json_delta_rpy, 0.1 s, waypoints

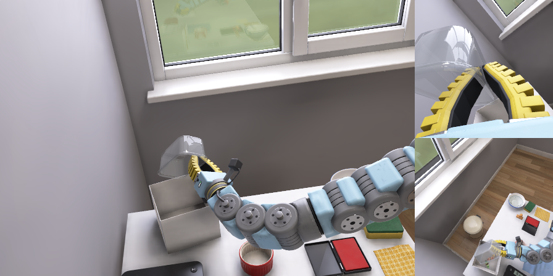R 575 606 983, 99 6 8, 9 -88 -47, 0. Base. Camera -286 817 1630, 80 -23 -55, -34 -93 -11

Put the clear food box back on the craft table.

{"arm": {"position": {"x": 4.0, "y": -1.9, "z": 0.1}, "rotation": {"roll": 1.1, "pitch": 2.6, "yaw": 0.0}, "grip": 0.01}, "base": {"forward": -0.5, "left": 0.2, "turn_left": 0.0}}
